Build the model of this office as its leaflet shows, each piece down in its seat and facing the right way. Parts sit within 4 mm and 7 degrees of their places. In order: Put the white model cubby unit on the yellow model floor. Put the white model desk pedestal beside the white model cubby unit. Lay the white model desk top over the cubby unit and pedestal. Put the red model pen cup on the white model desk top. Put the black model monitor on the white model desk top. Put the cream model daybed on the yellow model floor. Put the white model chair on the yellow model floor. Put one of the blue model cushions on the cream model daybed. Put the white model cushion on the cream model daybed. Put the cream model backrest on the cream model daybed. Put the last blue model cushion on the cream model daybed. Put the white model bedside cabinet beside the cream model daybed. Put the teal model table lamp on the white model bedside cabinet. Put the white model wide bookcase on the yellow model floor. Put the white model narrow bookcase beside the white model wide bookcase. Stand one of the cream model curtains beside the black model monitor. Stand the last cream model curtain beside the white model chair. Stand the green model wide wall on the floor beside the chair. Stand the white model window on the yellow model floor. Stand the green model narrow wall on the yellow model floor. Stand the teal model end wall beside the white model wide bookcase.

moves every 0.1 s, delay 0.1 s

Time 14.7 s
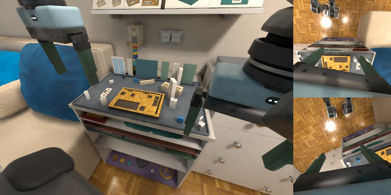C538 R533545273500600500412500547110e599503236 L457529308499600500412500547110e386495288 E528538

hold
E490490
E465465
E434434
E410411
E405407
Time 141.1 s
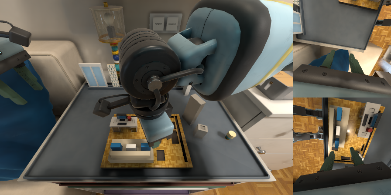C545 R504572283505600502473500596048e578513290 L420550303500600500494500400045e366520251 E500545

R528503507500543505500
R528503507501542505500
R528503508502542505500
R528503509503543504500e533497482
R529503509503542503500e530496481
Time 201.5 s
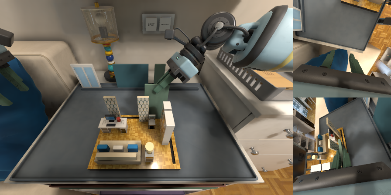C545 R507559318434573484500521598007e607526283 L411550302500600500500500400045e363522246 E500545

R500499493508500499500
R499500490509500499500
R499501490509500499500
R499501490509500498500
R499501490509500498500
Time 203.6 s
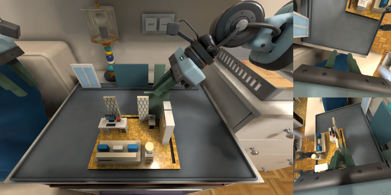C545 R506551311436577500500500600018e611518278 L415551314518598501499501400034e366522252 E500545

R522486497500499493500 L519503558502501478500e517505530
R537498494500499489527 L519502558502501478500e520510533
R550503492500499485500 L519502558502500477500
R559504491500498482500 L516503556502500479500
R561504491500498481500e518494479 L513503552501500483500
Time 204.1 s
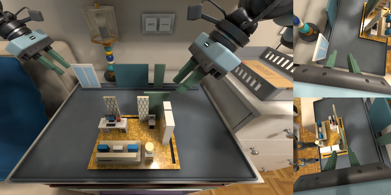C545 R527548308455589499498500600045e618514270 L425553345556583503499504400034e378526270 E500545

R562504491500498480500e518500481 L509504543501500489500
R563504491500498480500e516505484 L505504532501500495500
R561503491501498481500 L502502519501500498500
R558502492501498481500 L501501507
R548502493501499484500
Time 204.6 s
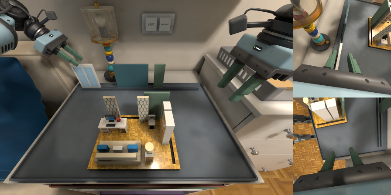C545 R560550303488599500495500600045e628515259 L427554360565576503499505400034e392528282 E500545

R535501495500499488500
R521501497500499493500
R508501499500500497500 L500500501
hold
hold
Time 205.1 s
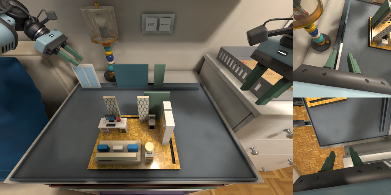C545 R571550302500600500494500600045e630516256 L427554360564576504499505400034e392528282 E500545

hold
hold
L500509500
L501518499
L501521499
L501518500
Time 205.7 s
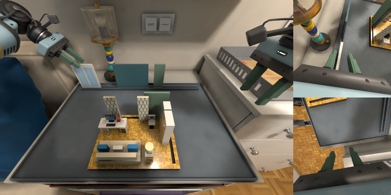C545 R571550302500600500494500600045e630516256 L428559360564576504499505400034e390530281 E500545

L500510500
hold
hold
L500500500500500500473
hold
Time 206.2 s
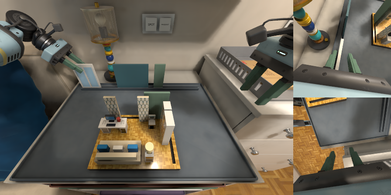C545 R571550302500600500494500600045e630516256 L428563360564576504499505400027e389531281 E500545

hold
hold
L500500500500500500497
hold
hold
L500490500
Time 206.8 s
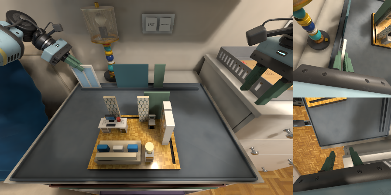C545 R571550302500600500494500600045e630516256 L428563360564576504499505400007e389531281 E500545

L502481499
L509483493499500500500
L518491486497500500500e491501493
L530496478496500500500e487503491
L541498470495500500500
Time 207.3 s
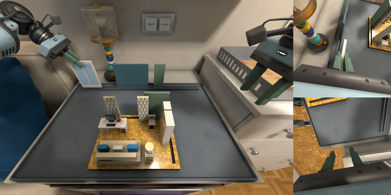C545 R571550302500600500494500600045e630516256 L433557356564577502500503400007e387530279 E500545

R501500500 L547497465493500499500
L549497463493500499500
L549498463493500499500
L549498463493500499500e500497499
Re499497499 L550497463493500499500e504498503
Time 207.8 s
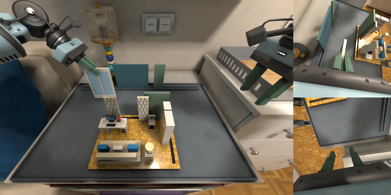C545 R571551302500600500494500600045e630517256 L459556337565576493500491400007e383527275 E500545

L550497463493500499500e507497505
L546496466494500499500e509494506
L539499471495501499500e510496507
L526502480497501499500
L514506489498500499500
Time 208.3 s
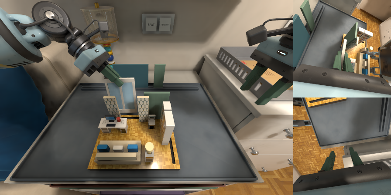C545 R571550302500600500494500600045e630516256 L481555320565574485500481402007e387525278 E500545

L505504496
hold
hold
hold
hold
L501502501499500500500
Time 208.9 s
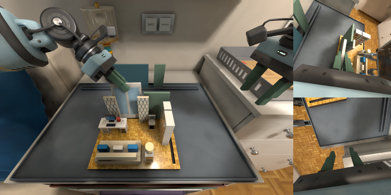C545 R571550302500600500494500600045e630516256 L485556317566573484499479402007e388526279 E500545

L502504501
L502504500
L501503500
L500502502
L501501503
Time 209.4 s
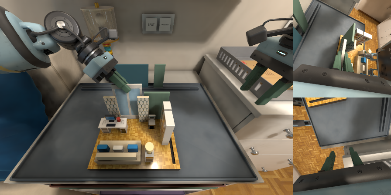C545 R571550302500600500494500600045e630516256 L486558318566573483499478402007e388526279 E500545

L501500498504500500500
L501499492508500500500
L500499490509500500500
L500499489509500500500
L500500489509500500500
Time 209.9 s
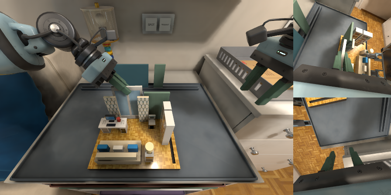C545 R571550302500600500494500600045e630516256 L486558314566575493500491400007e385524276 E500545

L500500490508499500500
L503502493505500501500
L505504497502500502500
L504505499500500502500
L502504499
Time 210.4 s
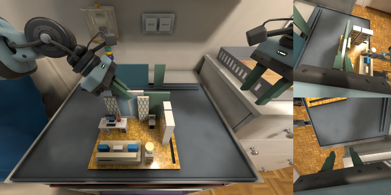C545 R571550302500600500494500600045e630516256 L488559311564577500500499400007e384523274 E500545

hold
hold
L500501500
hold
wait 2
L500500500500500500511
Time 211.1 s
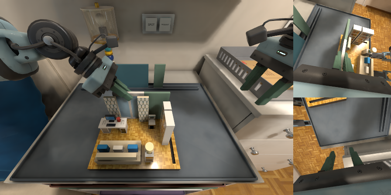C545 R571550302500600500494500600045e630516256 L488560311564577499500499400007e384522275 E500545

hold
hold
hold
R494500504500500501481 L500493500e501501501
R483500512500500502500 L500480500
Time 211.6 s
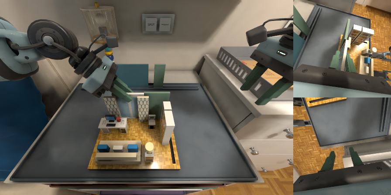C545 R570550302499600500494500600043e630515256 L488559311564577499500499400018e384523275 E500545

R470501521500500504500 L499471500
R456505528499501508500 L496468500500500501500
R447508532499501511500 L484475499500500504500
R445509534500501512500e469500531 L467491496500500509500e488494487
R444509534500501512500e467502529 L451502494500500513527e481499482
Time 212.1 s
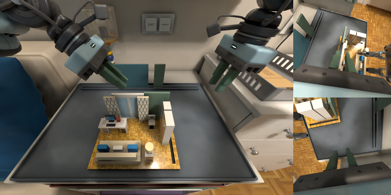C545 R546554317484599499495501600026e616514272 L480547310558581499500499400018e382517271 E500545

R443509535500501512500e465506530 L439505492500500516500e478499476
R444506535500502515500e467511527 L434505492500500517500e478499474
R444502537500502521500e471516523 L432505492500500518500e479500474
R450497541501502525500 L432504492500500518500e481502475
R460494545501503527500 L432504492500500519500e482503475
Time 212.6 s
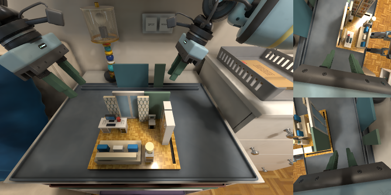C545 R519556334457590498497501600026e601518284 L449548306534594500501499400045e373517260 E500545

R473494547500503522500 L432504492500500519500e484504476
R487500548500501512500 L434504492500500518500e486506478
R494503543 L442503493500500515500e488506480
R497503533 L457502495500500512500e493505488
R499501521 L476501497500500508500
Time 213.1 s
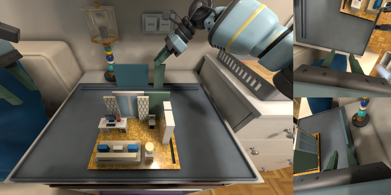C545 R508556358436577499500501600026e585528293 L415550302505600500501500400045e364519247 E500545

R501501510 L491500499
hold
hold
hold
hold
R501508500
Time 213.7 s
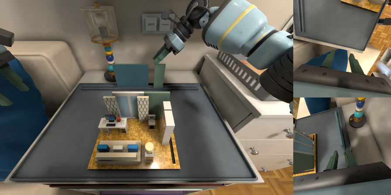C545 R508556362436577499500501600026e578528294 L411550302500600500501500400045e363520245 E500545

R501515500501501500500
R501518500
R500515500
R500509500
hold
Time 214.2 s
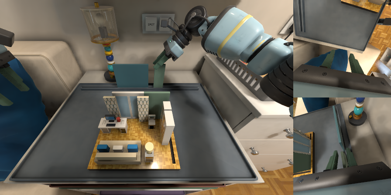C545 R508563362436577501501500600026e581532294 L411550302500600500501500400045e363520245 E500545

hold
R500500500500500500481
hold
hold
hold
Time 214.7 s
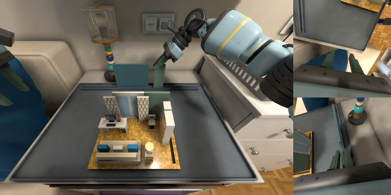C545 R508563362436577501501500600008e581532294 L411550302500600500501500400045e363520245 E500545

R500500500500500500497
hold
hold
R500491500
R502483500
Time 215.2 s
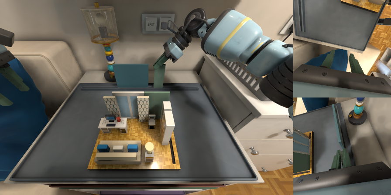C545 R508562362436577501501500600007e580531294 L411550302500600500501500400045e363520245 E500545

R511485500499500500500
R517492498
R506494490498500500500
R487495480497500499500 L500500500
R467495472497500499500
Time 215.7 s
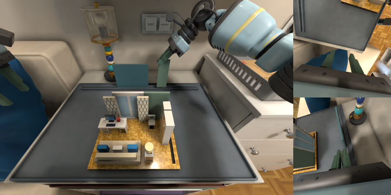C545 R511557359436577499501502600007e583529293 L411550302500600500501500400045e363520245 E500545

R453495468497500499500
R448495465496499499500
R448495465496500499500
R448495465497500499500e478489502
R448495466497500500500e476488501
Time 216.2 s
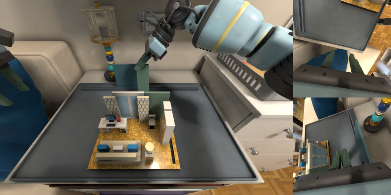C545 R486554341438578494501509600007e579526294 L411550302500600500501500400045e363520245 E500545

R449494466496500500500
R449495466496500500500
R454499467496500499500
R461502469496500500500
R479510477495500500500
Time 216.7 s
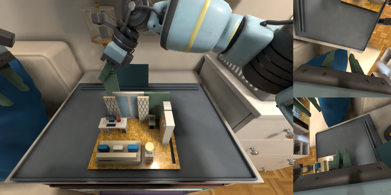C545 R459553322439578488501516599007e563521294 L411551302500600500501500400045e363520245 E500545

R496515487495500500500
R503511494
hold
hold
hold
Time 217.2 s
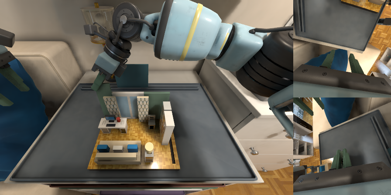C545 R456557317439577484501521598007e561523295 L411551302500600500501500400045e363520245 E500545

hold
hold
R503502500
R505504500
R505505500
R502504501
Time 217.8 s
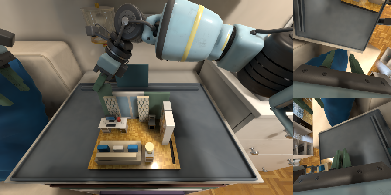C545 R457558317439577484501521598007e562524295 L411551302500600500501500400045e363520245 E500545

R500502502
R499501502500500499500
R499500498503500499500
R500499493508500500500
R500499490510500500500 L500500500
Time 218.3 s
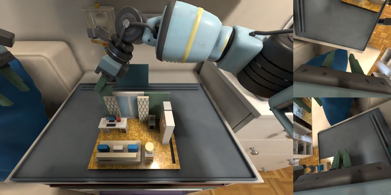C545 R458559317439578485501519598007e562524295 L411551302500600500501500400045e363520245 E500545

R500500490510500500500
R500500490509500500500
R501501490508500500500
R503502493505499502500e509492497
R505503497502499504500e511499499
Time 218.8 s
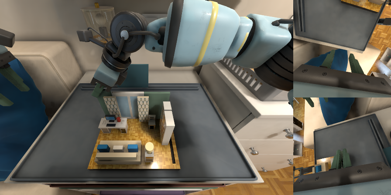C545 R458559311439579500501501600007e568517293 L411551302500600500501500400045e363521245 E500545

R504503499500500503500e509503500
R502504499e503504501
hold
hold
hold
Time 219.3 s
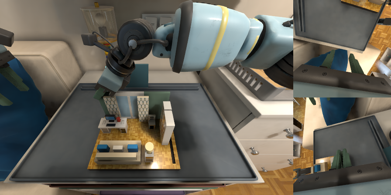C545 R459560310436577500500500600007e570518293 L411550302500600500501500400045e363520245 E500545

hold
hold
R500502500500500500511
hold
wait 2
R500493500
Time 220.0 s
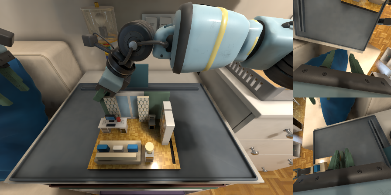C545 R459560310436577500500500600018e571518293 L411550302500600500501500400045e363520245 E500545

R500482500
R500473501
R500471502
R501479510
R504493523501500501500
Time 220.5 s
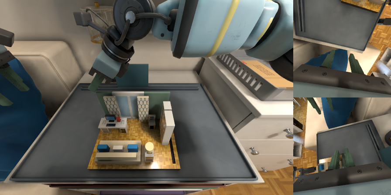C545 R459549311436577500500500600018e570514292 L411550302500600500501500400045e363520245 E500545

R506503538501500503516
R508508550501500503500
R509509555502499503500
R509509557503499504500
R508509555502500504500
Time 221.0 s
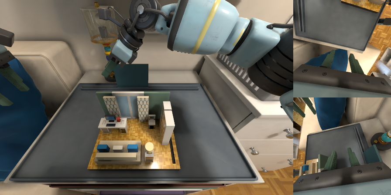C545 R464552339432573502500497600034e565525295 L411550302500600500501500400045e363520245 E500545

R507509551502501503500
R507507544502501502500
R505505532501500502500
R503503521501500502500
hold
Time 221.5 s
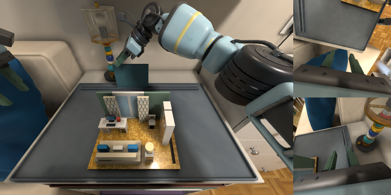C545 R467556358429570503500496600034e553530295 L411550302500600500501500400045e363520245 E500545

hold
R500500500
R500500501
hold
hold
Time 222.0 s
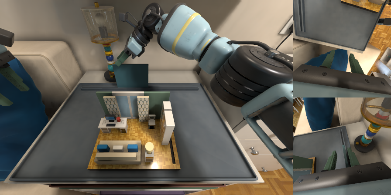C545 R467556360428570504500495600034e550530295 L411550302500600500501500400045e363520245 E500545

hold
R500509500
R500517500
R501520500
R501517500
R500511500
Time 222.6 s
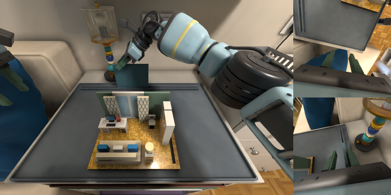C545 R467561360428570504500495600034e552533296 L411550302500600500501500400045e363520245 E500545

hold
hold
R500499500500500500473
hold
hold
